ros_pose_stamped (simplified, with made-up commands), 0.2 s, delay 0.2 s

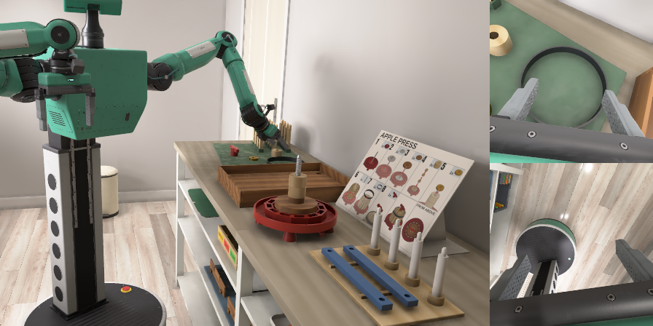R 463 -327 321, 0 0 -100, 0 -100 0, 110. L 370 694 112, 21 70 -68, 96 -27 2, 82. Base. Camera 1496 -883 530, -62 74 -26, 76 65 5
right_pose: {position: {x: 0.4625, y: -0.3273, z: 0.3215}, orientation: {x: -1.000, y: 0.000, z: 0.001, w: 0.000}}
right_gripper: {position: 0.1100}
left_pose: {position: {x: 0.3702, y: 0.6937, z: 0.1123}, orientation: {x: -0.729, y: -0.558, z: -0.322, w: 0.233}}
left_gripper: {position: 0.0824}
base: {forward: 0.0000, left: 0.0000, turn_left: 0.000}

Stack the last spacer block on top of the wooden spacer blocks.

right_pose: {position: {x: 0.4627, y: -0.3272, z: 0.3214}, orientation: {x: -1.000, y: 0.000, z: 0.000, w: 0.000}}
left_pose: {position: {x: 0.2900, y: 0.7845, z: 0.0969}, orientation: {x: -0.620, y: -0.678, z: -0.270, w: 0.288}}
